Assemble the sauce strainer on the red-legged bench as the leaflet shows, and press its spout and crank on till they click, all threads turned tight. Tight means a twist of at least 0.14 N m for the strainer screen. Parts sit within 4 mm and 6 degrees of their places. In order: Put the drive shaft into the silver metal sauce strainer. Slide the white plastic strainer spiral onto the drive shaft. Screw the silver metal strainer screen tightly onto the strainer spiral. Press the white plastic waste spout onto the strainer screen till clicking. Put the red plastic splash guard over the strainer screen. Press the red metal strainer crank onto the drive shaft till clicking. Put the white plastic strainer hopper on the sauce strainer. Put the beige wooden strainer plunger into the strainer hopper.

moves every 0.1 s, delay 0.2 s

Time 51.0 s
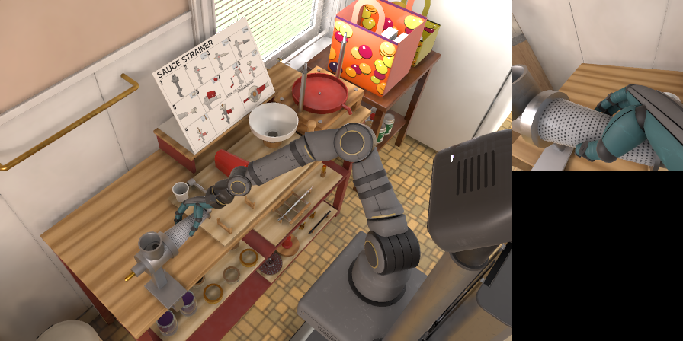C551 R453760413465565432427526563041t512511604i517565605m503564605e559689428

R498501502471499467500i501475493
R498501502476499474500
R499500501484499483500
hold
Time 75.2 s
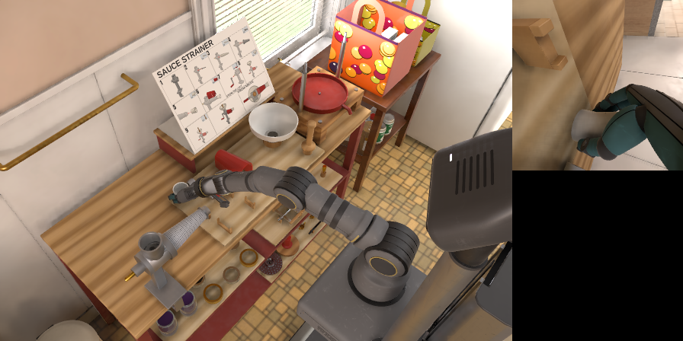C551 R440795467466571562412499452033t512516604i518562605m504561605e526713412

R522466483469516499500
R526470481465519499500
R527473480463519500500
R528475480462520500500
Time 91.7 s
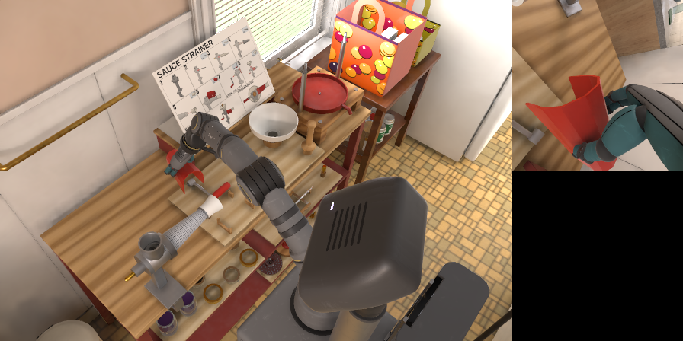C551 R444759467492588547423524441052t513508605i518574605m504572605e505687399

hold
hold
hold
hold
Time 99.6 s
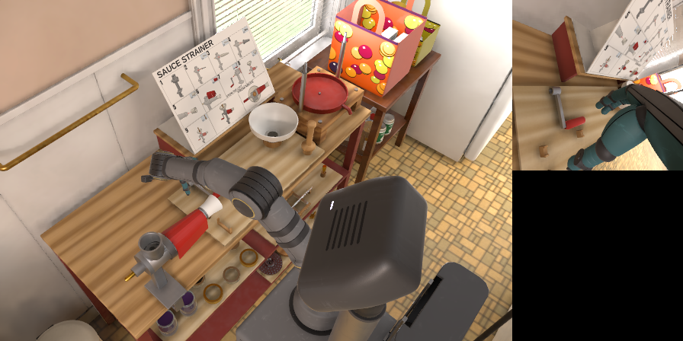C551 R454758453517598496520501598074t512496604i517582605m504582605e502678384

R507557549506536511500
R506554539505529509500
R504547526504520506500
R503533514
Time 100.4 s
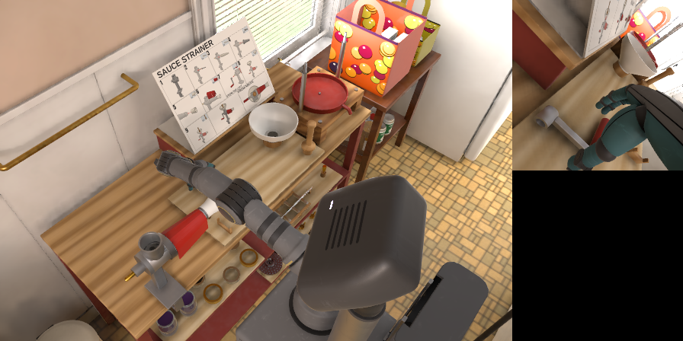C551 R456784473500600500566500575074t512496604i517582605m504582605e492709400

hold
R500508500t500503500i500497500m500497500
R501516501t500509500i500491500m500492500
R501526501t500512500i500488500m500488500
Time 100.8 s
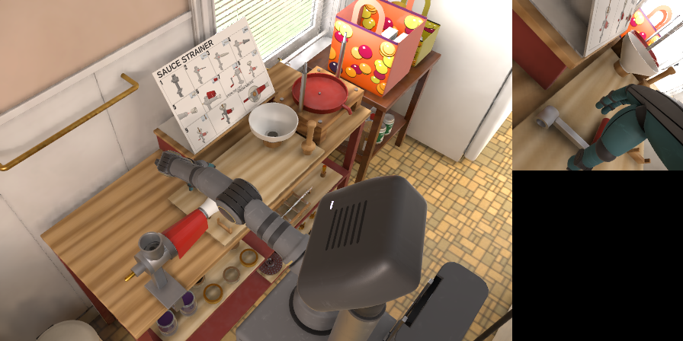C551 R456785474500600499566501575074t512496604i517582605m504582605e492709400

R501530501t500511500i500488500m500488500
R501530500t500511500i500488500m500488500
R500525500t500511500i500488500m500488500
R500517500t500510500i500489500m500488500
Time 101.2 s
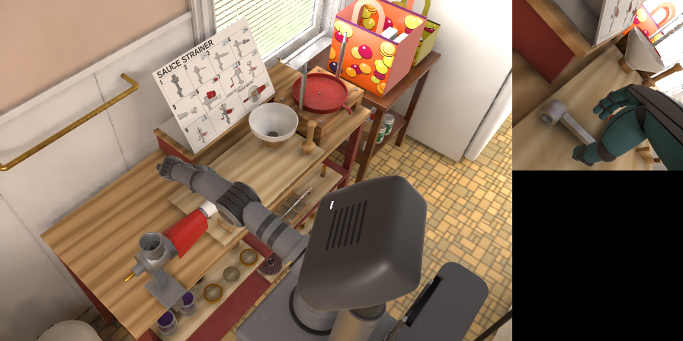C551 R456792474500600499566501575049t513508605i517569605m504570605e492713401

Rt500510500i501495500m500495500
Rt500503500i501496500m500496500
Rt500504500i500498500
Rt500502499i500496499m500497499
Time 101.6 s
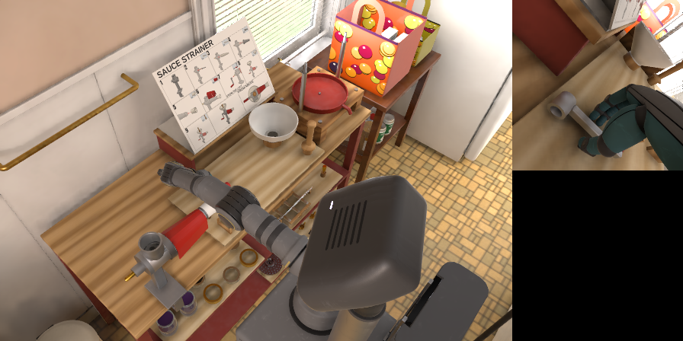C551 R456797474500600499566501575026t512520605i518558605m504558606e491718401

Rt501509498i499493499m500496499
Rt500504500i500498500m500497500
Rt500503500i500497500m500496500
Rt500501501i500497501m500496501
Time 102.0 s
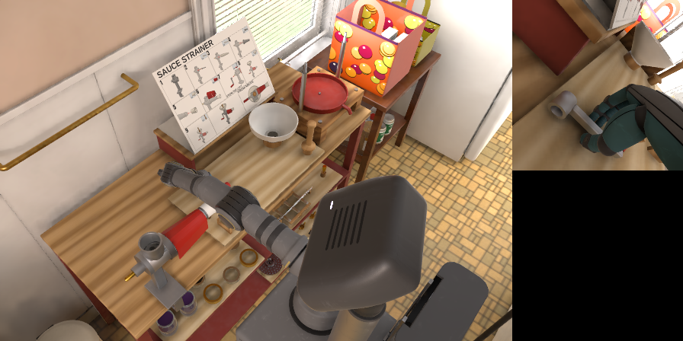C551 R456797474500600499566501575016t513525604i517552605m504555605e491718401

Rt500503500m500495500
Rt500504500i500496500m500495500
Rt500504500
Rt500501500i500497499m500499500
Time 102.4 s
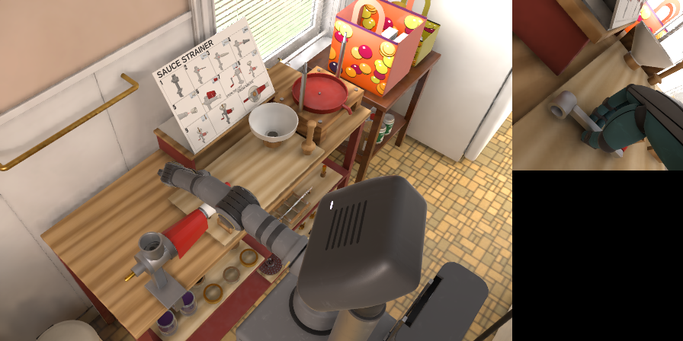C551 R456797474500600499566501575010t513527604i517550606m504550605e491718401

Rt500507498i500494498m500498499
Rt501512496i500491497m500496498
Rt501515494i499490496m500495497
Ri499489496m500494497
hold
Rt502514495m500495498
hold
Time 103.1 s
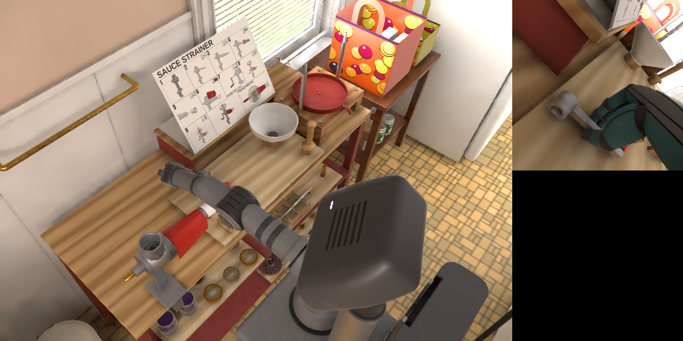C551 R456797474500600499566501575005t513530604i517547605m504548605e491718401

hold
R499486499
R496472498499498501500
R486455493496491503500
R474445486492483504500
R463441479488474505500
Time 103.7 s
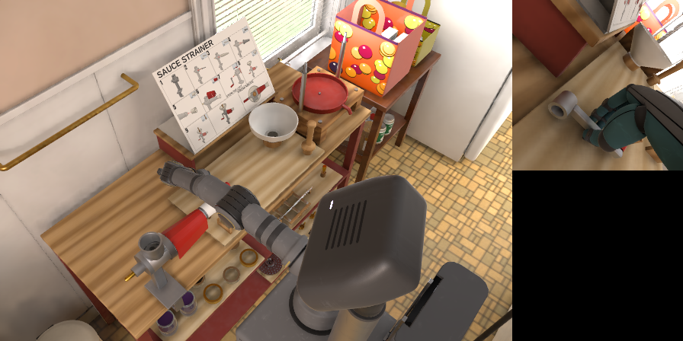C551 R456795473499600499566501575005t513529604i518547605m503548605e491716401

R457443472486469505500
R457451467484465505500
R460460462484462504500
R463468459484460503500
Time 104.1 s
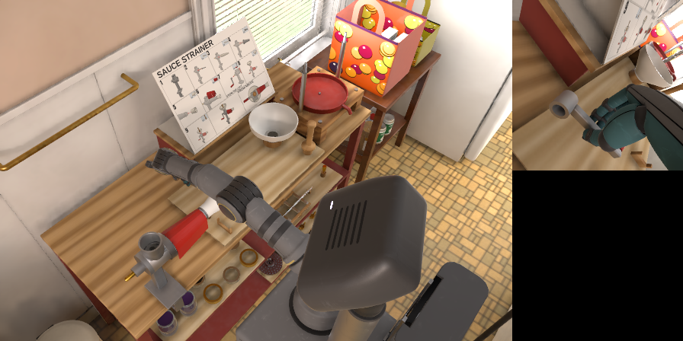C551 R447779468496599489549511587005t513529604i518547605m503548605e493704399

R466473457485459503500
R468477455486459503500
R470479455488459503500
R471480454489458504500
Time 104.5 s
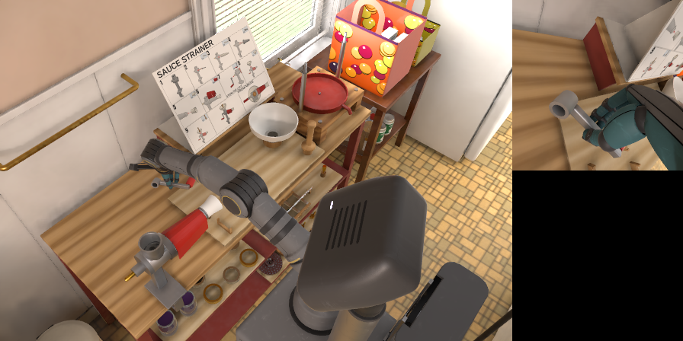C551 R435768456500596473512527596005t513529604i518547605m503548605e495697397

R473481454491458504500
R475482455491458505500
R477482455493458506500e507493503
R478483455494458507500
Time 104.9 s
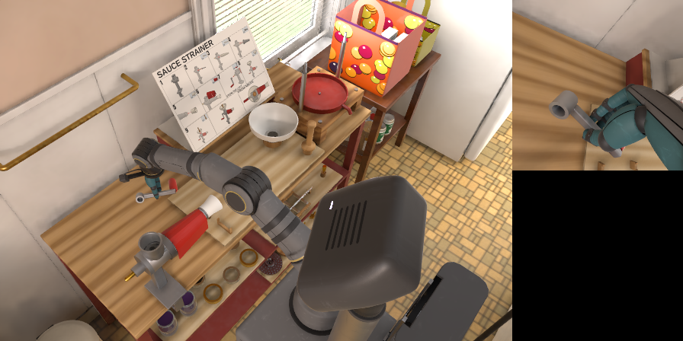C551 R427762442511593464471538588005t513529604i518547605m503548605e497693396

R479484455495458507500
R479484455496458508500
R480485455497458509500
R481486455497458511500
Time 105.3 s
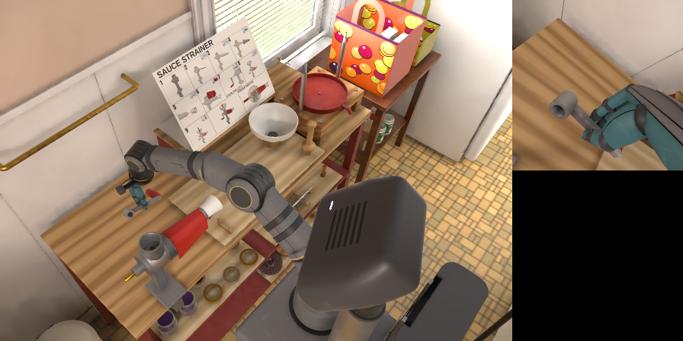C551 R420758429521591465436540565005t513529604i518547605m503548605e499691397

R482487455498458512500
R483487456499458513500
R484488456500459513500
R484490455501459514500
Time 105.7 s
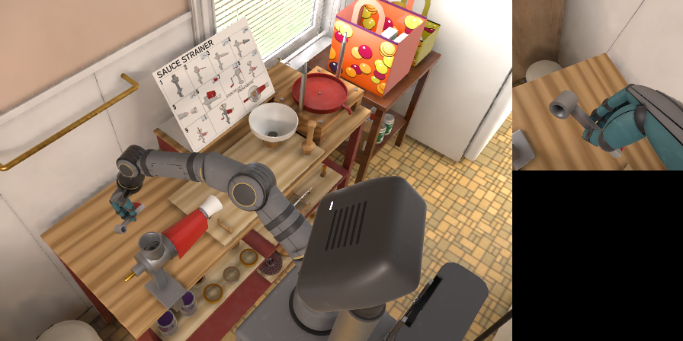C551 R415754416526593473411534531005t513529604i518547605m503548605e500690397

R485491455501460515500
R485493455501461517500
R486495455501461518500
R486498455502462519500
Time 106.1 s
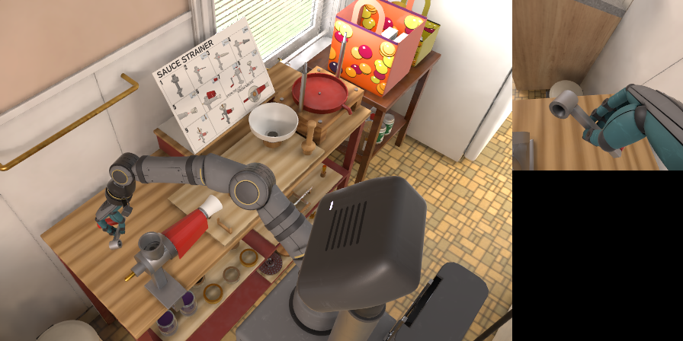C551 R410751403522596484403521491005t513529604i518547605m503548605e500690397

R487502454502462519500
R489514451501462519500
R492525450499463519500
R498530459498468516500
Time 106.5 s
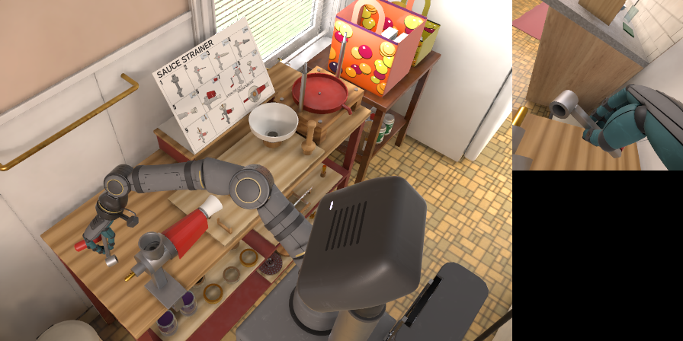C551 R405750389509599492411505454005t513529604i518547605m503548605e500693399

R503528472498475512500
R505519486498484508500
hold
hold
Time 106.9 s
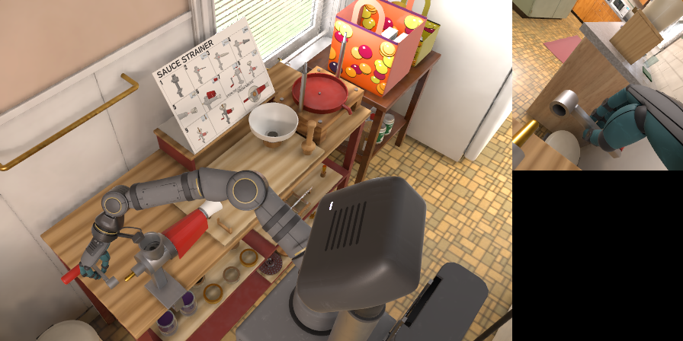C551 R403758376495600492433491426005t513529604i518547605m503548605e498700401

hold
hold
hold
R502499501
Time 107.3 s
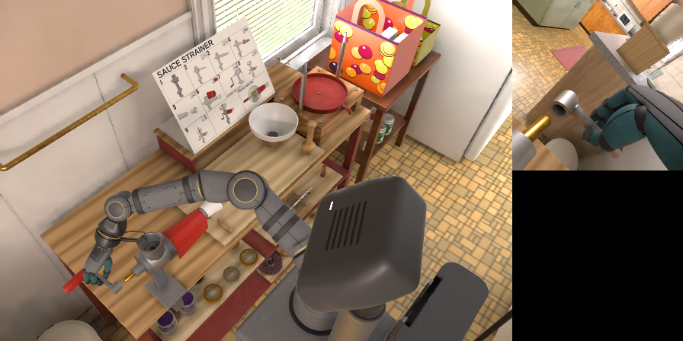C551 R404761375492599490439488422005t513529604i518547605m503548605e498702403

R503499503
R505499504501501499500
R505499506
R506499506
R505500505501501499500
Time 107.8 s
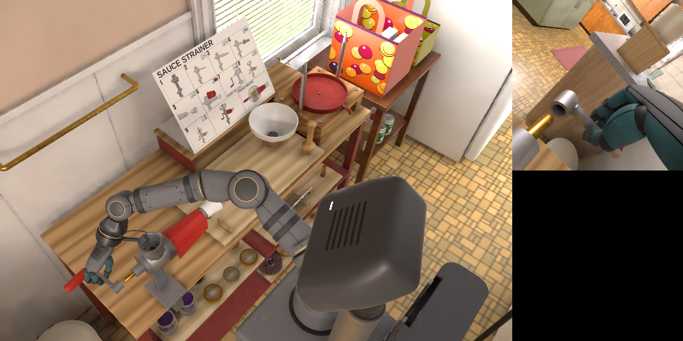C551 R404761375493599491439488422005t513529604i518547605m503548605e498702403

hold
R502499502
hold
Rm501494497
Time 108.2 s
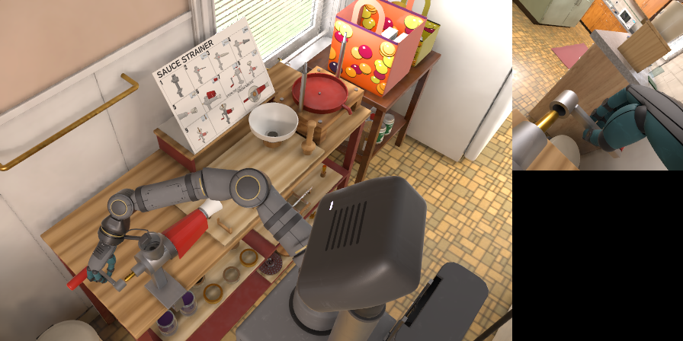C551 R406761377494599492438489422005t513529604i518547605m503548605e499701404

hold
hold
R502500503
R504500504500501500500
R505500506
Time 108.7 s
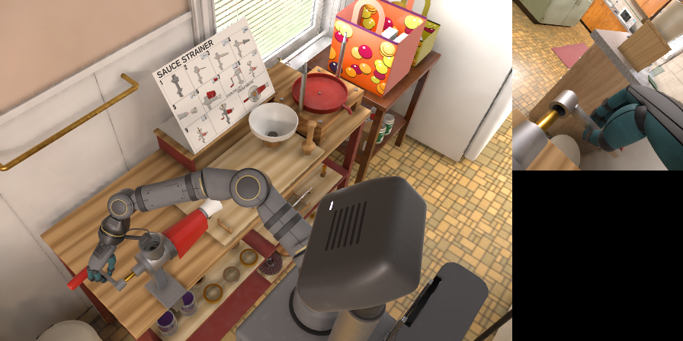C551 R406761377494599492438490422005t513529604i518547605m504548605e499701404

R506499507500502500500
R506499507e507500506
R507499507500502500500
R507499507
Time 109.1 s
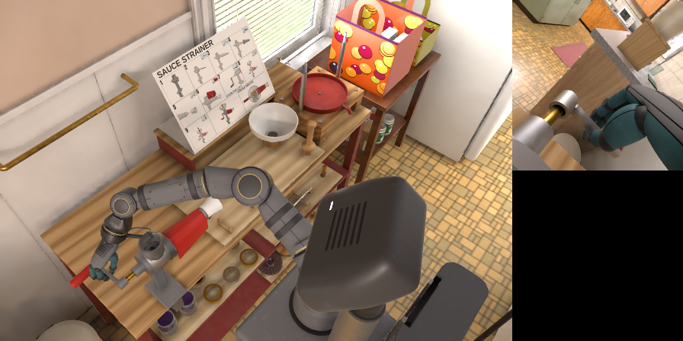C551 R407761378494599492437490423005t513529604i518547605m504548605e500700404

R507499507500502500500
R507499507
R506499507500502500500
R505499505
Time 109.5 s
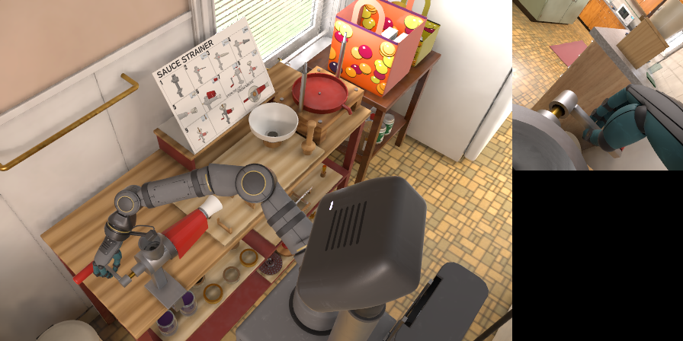C551 R409761380494599492436490424005t513529604i518547605m504548605e502700406

hold
hold
hold
hold
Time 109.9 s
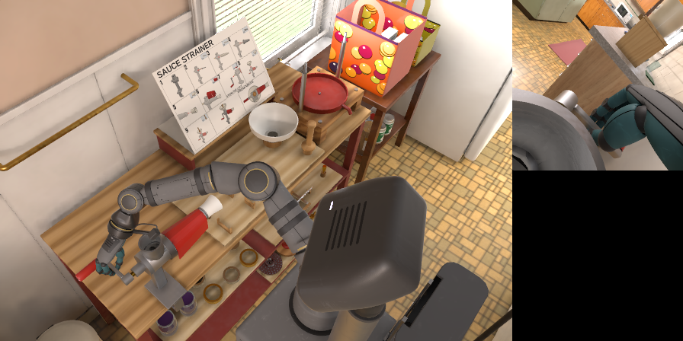C551 R410761382494599492434490425005t513529604i518547605m504548605e504699407

R501502501500500498500
R501504500499500496500
R502507500499500493500
R502510499498500491500
R503511497498500490500
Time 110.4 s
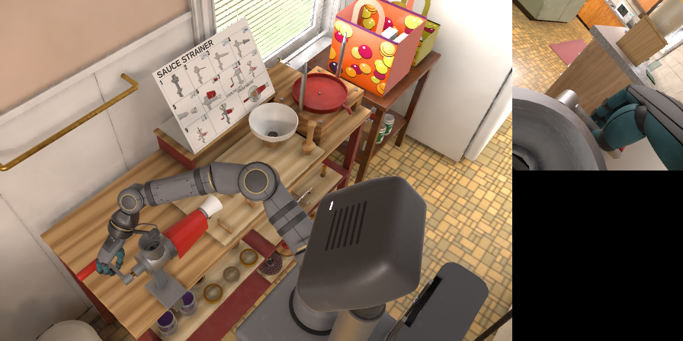C551 R410761382495600492434491425005t513529604i518547605m504547605e504699407

R504512497498500489500
R505512496498501488500
R506511495497501488500
R507510494497501488500
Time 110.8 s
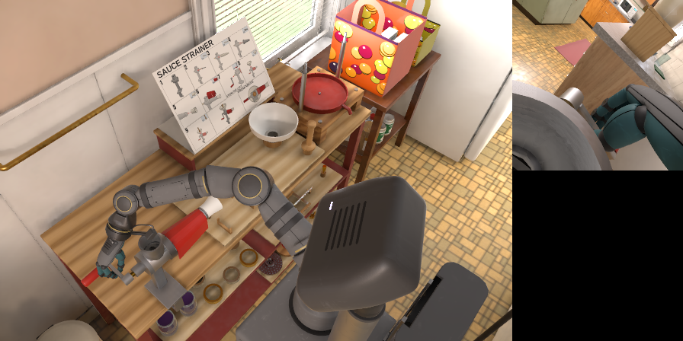C551 R411765381504599490434496425005t513529604i518547605m504547605e500702405

R508509494497501489500
R507507494498501490500
R507506495499501492500
Rt504515495
